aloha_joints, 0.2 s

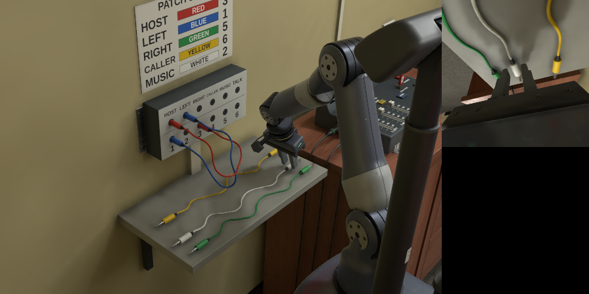R joints 14 32 96 -27 49 89, 468 -181 27, 3 -36 -93, 100 7 0, 25. Torso joints 402. Camera -412 912 953, 62 -58 -53, -68 -73 0
[0.246, 0.551, 1.670, -0.467, 0.857, 1.554, 0.23, 0.402]

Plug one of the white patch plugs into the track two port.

[0.247, 0.569, 1.680, -0.478, 0.831, 1.570, 0.23, 0.402]
